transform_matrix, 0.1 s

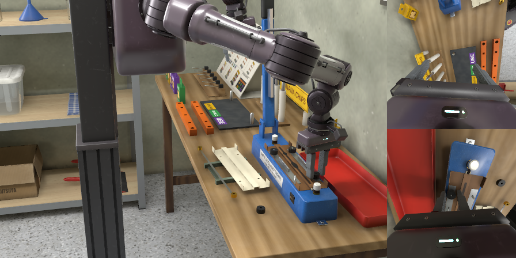R 460 -221 84, -1 0 -100, -97 -25 1, 27. L 411 303 281, 19 -11 -98, -94 27 -22, 110. Base. Camera -105 -1372 726, 18 91 -38, 98 -20 -1
right matrix: 0.248 -0.969 -0.006 0.460 -0.969 -0.248 0.004 -0.221 -0.005 0.005 -1.000 0.084; gripper: 0.027
left matrix: -0.282 -0.940 0.193 0.411 -0.958 0.265 -0.109 0.303 0.051 -0.215 -0.975 0.281; gripper: 0.110
base: 0.000 0.000 0.000

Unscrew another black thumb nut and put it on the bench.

right matrix: -0.252 -0.968 -0.005 0.460 -0.968 0.252 0.006 -0.221 -0.004 0.006 -1.000 0.084
